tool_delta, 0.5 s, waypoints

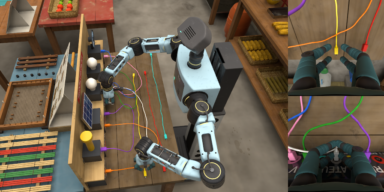R -217 1180 877, 0 100 0, 12 0 -99, 0, tips 18 -4 129, 19 5 130, -19 12 130, -19 -11 131. L -1 1160 451, 0 100 0, 99 0 12, 21, tips 19 19 131, 19 -19 131, -19 -19 131, -19 19 131. Base. Camera 1229, 0 79 62, 100 0 0

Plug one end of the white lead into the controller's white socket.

R504499496500500504524t500486502i500516501m500508501r500489500 L500498501500500500501t500500500i500500500m500500500r500500500 B500500500
